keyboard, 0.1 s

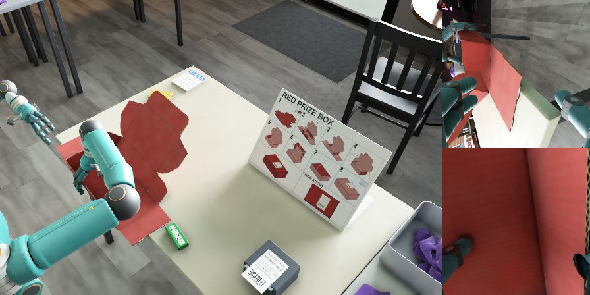R -412 1087 879, -12 99 -7, -84 -14 -53, 101, tips 0 -61 144, 12 55 146, -12 58 146. L -641 1077 1102, 68 51 -52, -40 86 31, 92, tips 0 55 145, 12 -54 147, -12 -54 146. Base. Camera 1913, 1 72 70, 100 -2 0

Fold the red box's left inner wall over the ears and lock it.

R> x15 L> a3 f22 w1 k2 q1 l3 z4
